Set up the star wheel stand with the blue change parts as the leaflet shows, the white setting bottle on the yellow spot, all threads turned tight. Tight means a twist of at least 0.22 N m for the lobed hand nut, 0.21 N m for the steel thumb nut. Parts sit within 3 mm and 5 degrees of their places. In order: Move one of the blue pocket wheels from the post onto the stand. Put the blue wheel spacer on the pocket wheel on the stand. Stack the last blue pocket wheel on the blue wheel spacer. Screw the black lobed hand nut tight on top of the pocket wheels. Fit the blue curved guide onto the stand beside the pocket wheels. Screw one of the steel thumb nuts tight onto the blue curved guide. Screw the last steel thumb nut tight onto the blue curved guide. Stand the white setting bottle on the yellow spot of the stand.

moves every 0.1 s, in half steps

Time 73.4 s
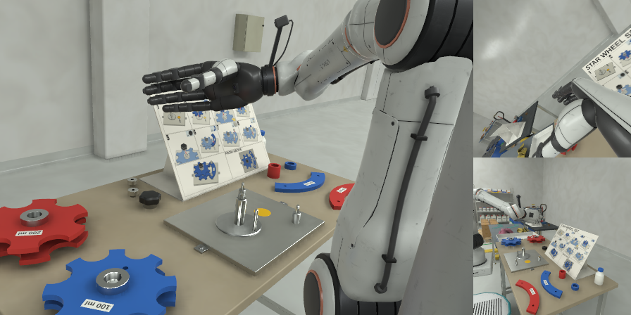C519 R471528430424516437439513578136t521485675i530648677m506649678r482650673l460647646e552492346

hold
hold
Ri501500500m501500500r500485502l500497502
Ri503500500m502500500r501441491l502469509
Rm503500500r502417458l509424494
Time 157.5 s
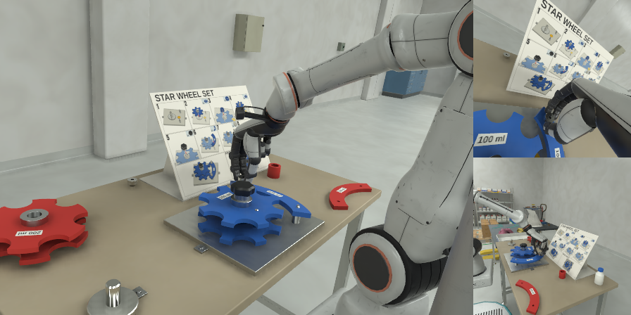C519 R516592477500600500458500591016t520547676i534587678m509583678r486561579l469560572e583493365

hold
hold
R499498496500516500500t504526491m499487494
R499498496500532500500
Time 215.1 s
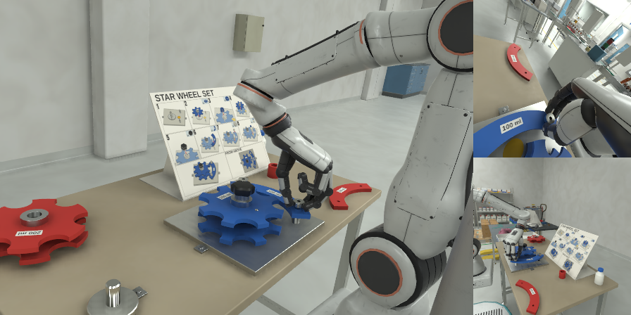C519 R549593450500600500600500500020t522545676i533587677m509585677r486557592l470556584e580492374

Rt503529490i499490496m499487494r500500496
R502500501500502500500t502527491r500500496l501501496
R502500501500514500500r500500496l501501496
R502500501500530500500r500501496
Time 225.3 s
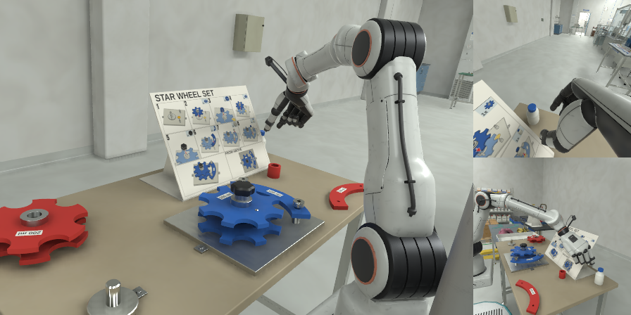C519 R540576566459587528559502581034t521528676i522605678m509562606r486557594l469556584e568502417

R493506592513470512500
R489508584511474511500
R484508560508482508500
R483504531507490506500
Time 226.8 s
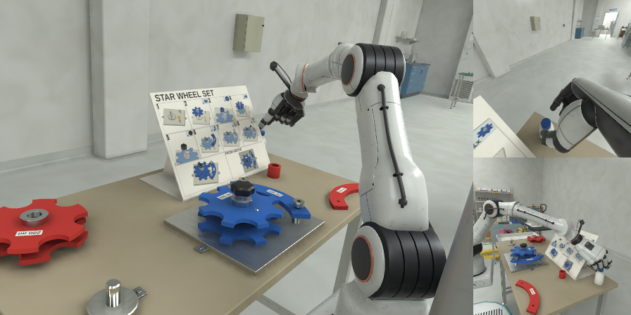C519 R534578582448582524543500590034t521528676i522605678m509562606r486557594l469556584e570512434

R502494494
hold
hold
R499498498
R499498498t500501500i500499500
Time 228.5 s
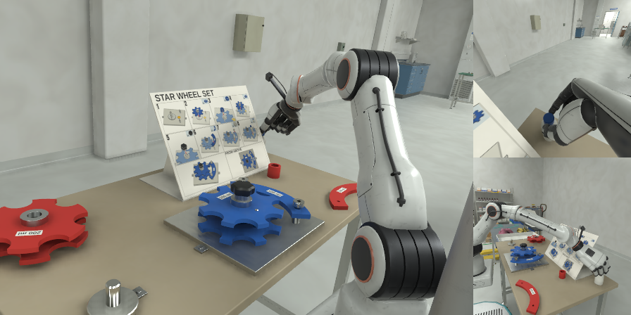C519 R532587584448582524543500590013t521542677i521592678m509562606r486557594l469556584e568515437

Rt501509497i502487497m500500497r500500498l501500498
Rt502517495i503479494m500499495r500500496l501501496
Rt502522494i503477493r500500496
Rm500500495r500500496l501501496
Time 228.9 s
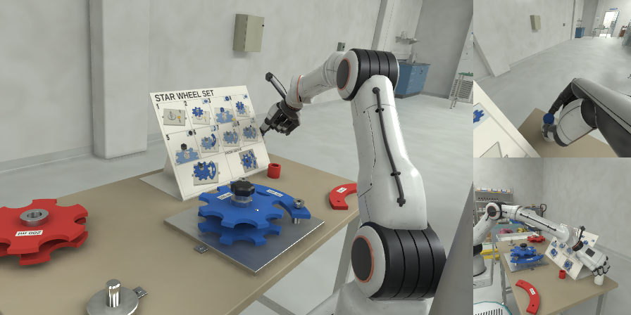C519 R532587584448582524543500590011t521542676i522588678m509562602r486557590l470557581e568515437

Rt502523493m500500495r500500496l501501497
Rm500500496r500501496l501501497
Rm500500496r500501496l500501497
Ri504478493m500500496r500501496l500501497
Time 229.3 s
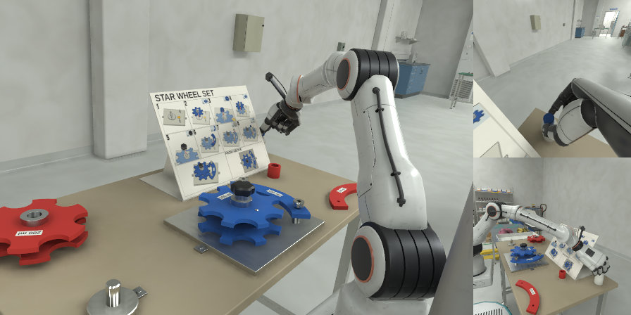C519 R532587584448582524543500590011t521543676i522588678m510562596r486558585l470558577e568515437

Rm500500496r500501496l500501497
R499486496m500500496r500501497l500501497
R501472496
R514466481501502498500m499501497r499502498
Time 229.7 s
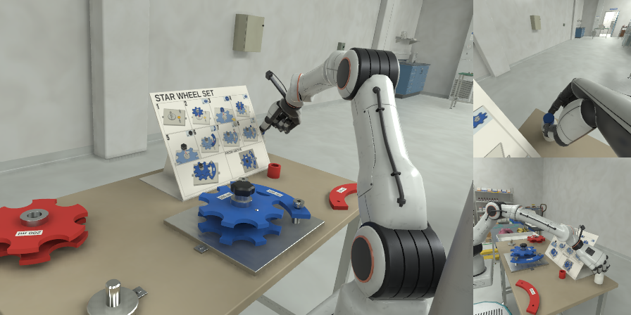C519 R532585584448582524543500590011t521543676i523588678m510562591r486558581l469559573e569514436

R532474459501506498500
R546474432502512501500
R556470412499516502500
R555468399498518499500t504521493m500501500r500502499
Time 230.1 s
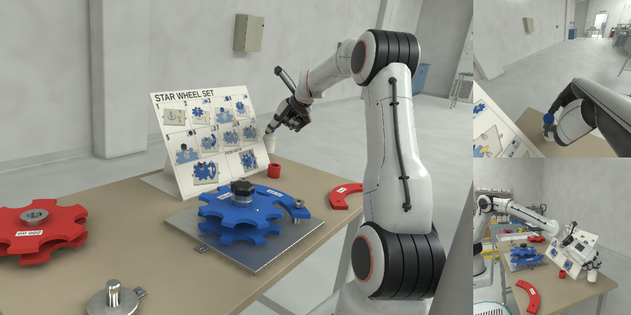C519 R541580571450581530550500586011t521543676i523588678m509563589r485560580l469559573e571504422

R548470395498522499500
R540470386498524499500
R532470384496526499500
R521472386496528499500
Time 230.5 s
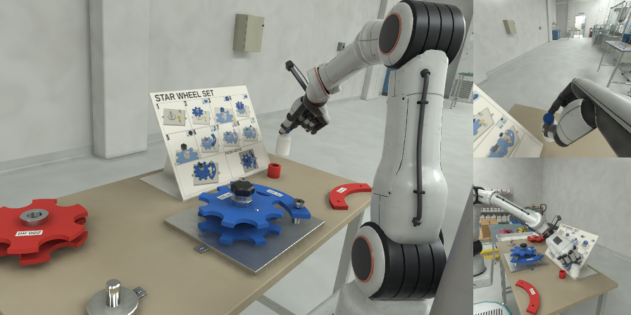C519 R551573548456581539565500576011t522543676i523589678m509564589r486561580l469559573e574494398

R512474383496528499500
R504474379497530497500
R497476383496530499500
R486478384496530499500
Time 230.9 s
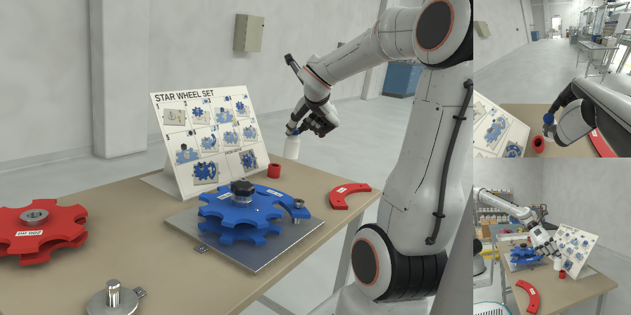C519 R553568523466581548581499559011t522543676i523589678m509564589r486561580l469559573e577492374

R481480383496530499500
R474482385496528499500
R467484387496528501500
R459486387494528500500
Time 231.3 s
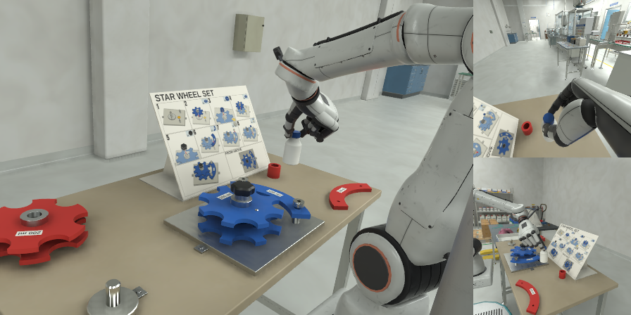C519 R549564498478581555592499538011t522543676i523589678m509564589r486561580l469559573e587494360

R454490388494526500500
R451494393496524501500
R446496394496522501500
R442502401496520501500
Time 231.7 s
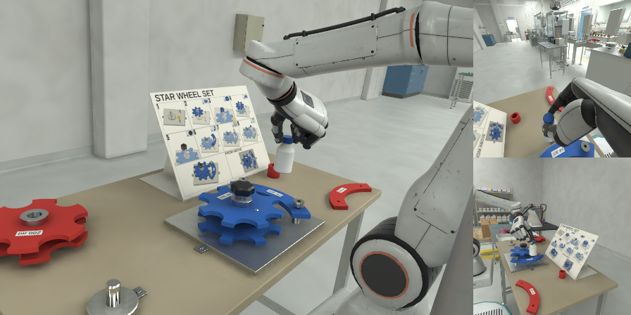C519 R540562474489581558598499520011t522543676i523589678m509564589r486561580l469559573e594495364

R442510409495518503500
R452518433495512503500
R468520458496506501500
R481518480496504501500
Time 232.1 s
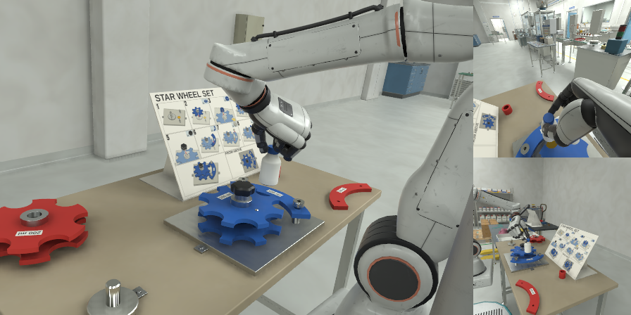C519 R531565459495581558600499510011t522543676i523589678m509564589r486561580l469559573e591494371

R491514493
R496508499
hold
hold
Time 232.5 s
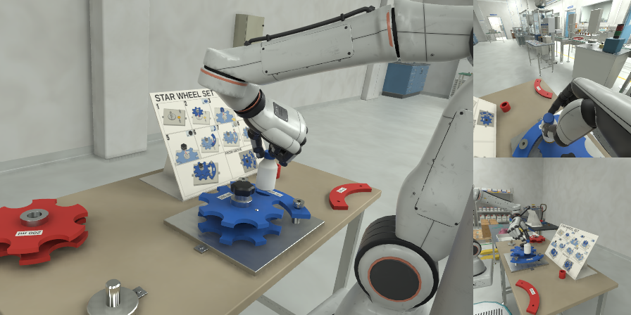C519 R529567458495582557600500509011t522543676i523589678m509564589r486561580l469559573e590493371

Rt504521494
hold
hold
hold
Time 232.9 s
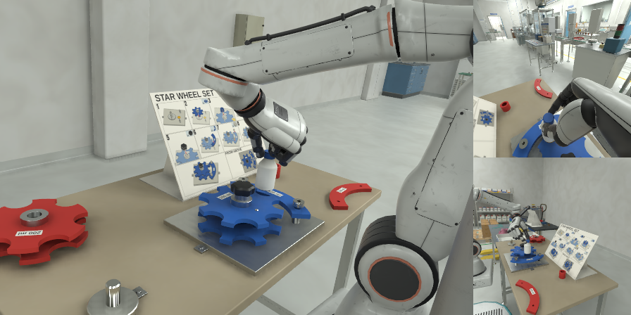C519 R529567458495582557600500509011t522543676i523589678m509564589r486561580l469559573e590493371

hold
R501500502
R501502502
hold
R502498501
hold
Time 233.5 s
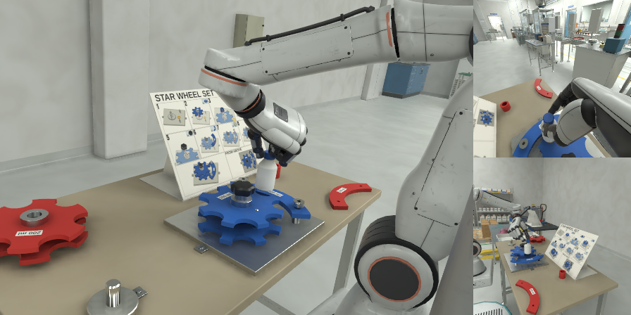C519 R529567458495582557600500509011t522543676i523589678m509564589r486561580l469559573e590493371

hold
R502508501501500498500
R504518501499500496500
R504526501
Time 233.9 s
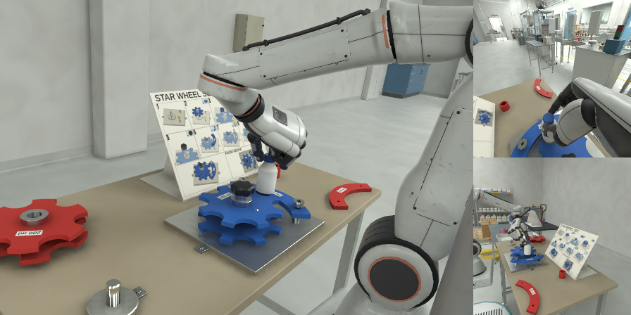C519 R530570458497582557600498509011t523543676i523589678m509564589r486561580l469559573e588493372

R502532501
R502538501
R501542498
R501538498
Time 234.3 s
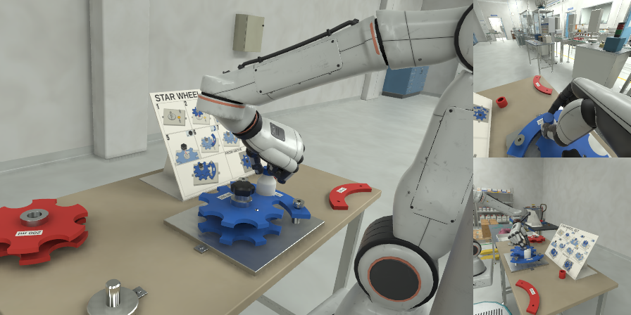C519 R530579458497582557600498509011t523543676i523589678m509564589r486561580l469559573e586493373

R501534498
R502526499
R502522499
R500514500
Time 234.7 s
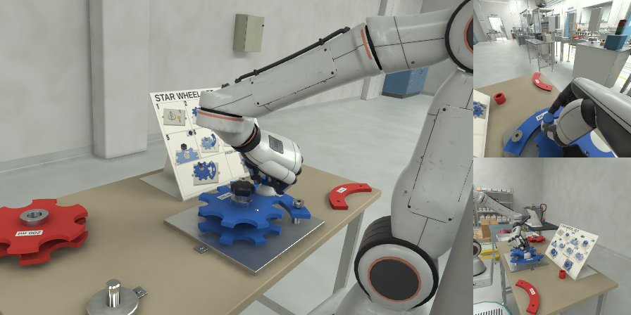C519 R530585458497582557600498509011t523543676i523588678m509564589r486561580l469559573e583492374

hold
hold
R502498501
R502496501
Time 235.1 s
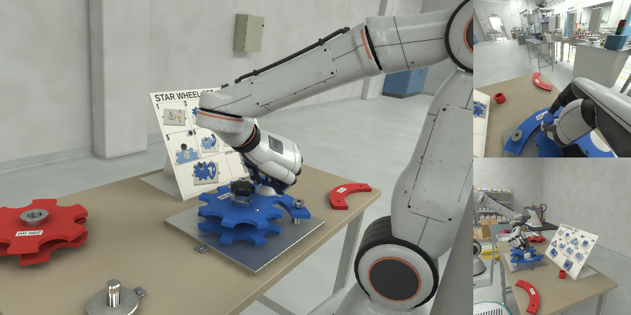C519 R530585458497582557600498509011t523543676i523588678m509564589r486561580l469559573e583492374

R500496500
R498496499
R498500499
R500506500
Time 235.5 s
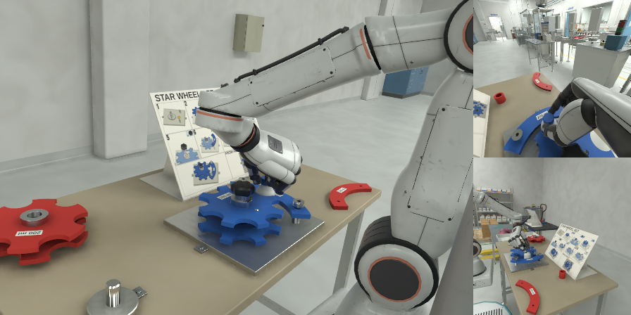C519 R529585458497582557600498509011t523543676i523588678m509564589r486561580l469559573e583492375

hold
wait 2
Rt501510498i501488497
R499496502t499500500i500499500
R500476500t500499500i500501500
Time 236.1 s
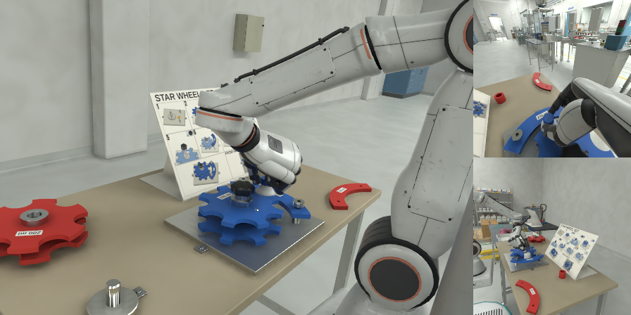C519 R529584458497582557600498509014t522542677i522590679m509564589r486561580l469559573e583492375

R502456499t500499500i500501500
R507442489t501499500i500502500
R514438479t500496500i499506500m500500503r500499502l500499502
R523428463t499490500i499510499m500497506r500497505l501497504
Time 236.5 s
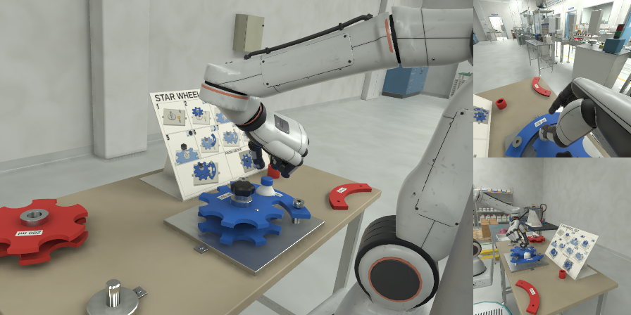C519 R531571455496582557600498509019t522539676i522594679m509564591r486560581l469559574e590493372

R530416452t499485500i499514499m500498511r500497509l502496505
R527430456t500483500i500516500m500500507r500500506l501498507
R519456468t500489500i500511500m500500508r500500505
R511478482t500495500m500500506l500501504
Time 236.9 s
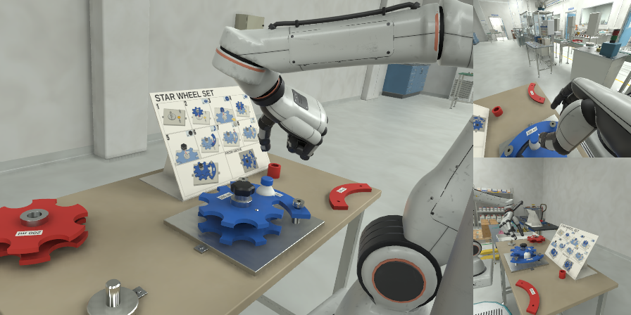C519 R536558446495582557600499510044t521521676i522611678m509562603r486559589l469556581e602496369

R507492491r500500503l501500503
R503500497r500500503
Rr500499502l500500502
Rr500499502l500500501
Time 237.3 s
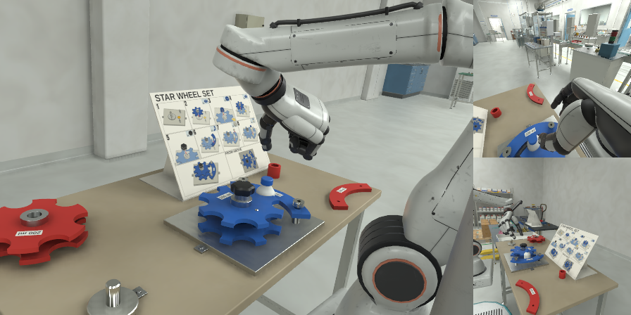C519 R537558445496582557600498509045t521521676i522612678m509562605r486558593l470556584e603497369

Rr500499501
hold
hold
hold
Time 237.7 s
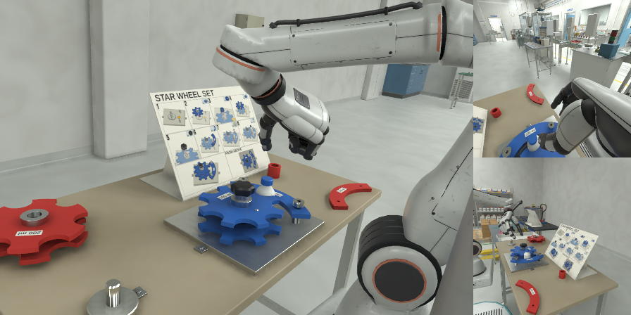C519 R537558445496582557600498509045t521521676i522612678m509562605r486557593l470556585e603497369

hold
hold
hold
hold
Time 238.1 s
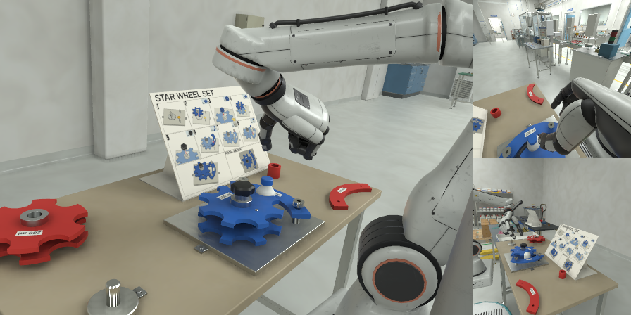C519 R537558445496582557600498509045t521521676i522612678m509562605r486557593l470556585e603497369

done
